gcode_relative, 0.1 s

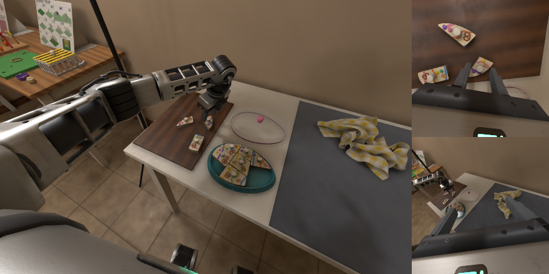R 325 -406 385, 75 49 -44, 54 -84 0, 110. L 571 149 57, 11 22 -97, 88 -47 0, 42. Base. Head 17 49. Camera 114 23 476, 62 19 -76, 29 -96 0

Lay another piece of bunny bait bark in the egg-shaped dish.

T2 G91 G1 X0.6 Y-0.5 Z-3.9 A0.0 B0.0 C0.0 S31.9
